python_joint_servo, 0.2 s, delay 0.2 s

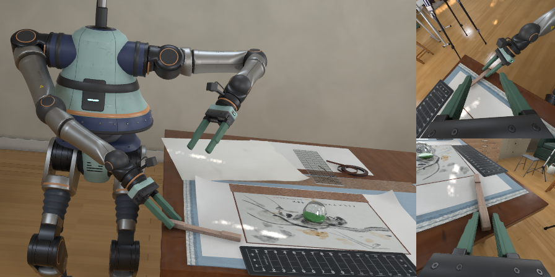R joints 58 -22 -81 32 -112 17 -14, 545 278 17, 43 74 -52, 86 -51 0, 29. L joints 33 98 -38 116 -64 40 -43, 448 337 202, 57 -47 -68, -74 -65 -17, 61. Torso joints 279. Camera 1787 207 669, -94 10 -31, 7 99 12
right.servo_j([1.009, -0.378, -1.413, 0.554, -1.949, 0.300, -0.242])
right.gripper.move(0.029)
left.servo_j([0.580, 1.711, -0.658, 2.021, -1.122, 0.693, -0.756])
left.gripper.move(0.061)
torso.move(0.279)

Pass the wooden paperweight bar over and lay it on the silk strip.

right.servo_j([1.009, -0.378, -1.412, 0.553, -1.947, 0.300, -0.244])
right.gripper.move(0.000)
